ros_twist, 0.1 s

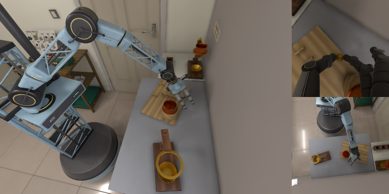R 825 463 94, 36 23 -90, 62 -78 5, 19, tips 0 -24 175, 30 97 175, 0 18 177, -30 100 174. Base. Camera 881 -202 846, -30 57 -76, 92 37 -9

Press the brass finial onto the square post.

twist: {linear: {x: 0.044, y: -0.155, z: 0.162}, angular: {x: 0.00, y: -0.02, z: -0.23}}
gripper: {position: 0.004}
thumb: {thumb_x: 0.000, thumb_y: 0.000, thumb_z: 0.000}
index: {index_x: 0.000, index_y: 0.000, index_z: 0.000}
middle: {middle_x: 0.000, middle_y: 0.000, middle_z: 0.000}
ring: {ring_x: 0.000, ring_y: 0.000, ring_z: 0.000}
cmd_vel: {linear: {x: 0.000, y: 0.000}, angular: {z: 0.00}}
